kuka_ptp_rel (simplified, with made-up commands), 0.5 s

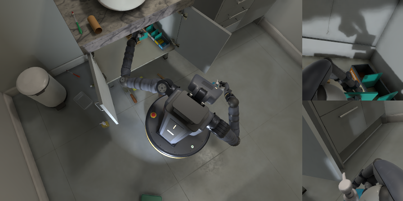R joints 16 35 -22 138 47 -65 71, 425 -43 348, -3 82 -57, 100 3 0, 10, tips 15 28 124, 15 63 125, 6 45 63, -10 43 56, -22 42 51. L joints -47 57 65 91 74 -40 60, 404 727 367, 78 -24 -57, -30 -95 -1, 0, tips 15 -38 124, 25 -51 125, 7 -53 125, -11 -43 56, -22 -42 51. Torso joints 24. Base. Camera -375 -4 1621, 26 20 -94, 64 -76 1

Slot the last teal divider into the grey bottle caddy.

R: PTP_REL {A1 -0.11, A2 0.01, A3 -0.01, A4 -0.03, A5 -0.04, A6 0.10, A7 -0.07}
R: GRIP(0.0)
L: PTP_REL {A1 9.51, A2 -0.13, A3 -12.21, A4 19.23, A5 -31.92, A6 -11.39, A7 36.04}
L: SET_thumb({thumb_x 1.2, thumb_y -1.0, thumb_z -0.2})
L: SET_ring({ring_x -0.2, ring_y -1.2, ring_z -0.1})
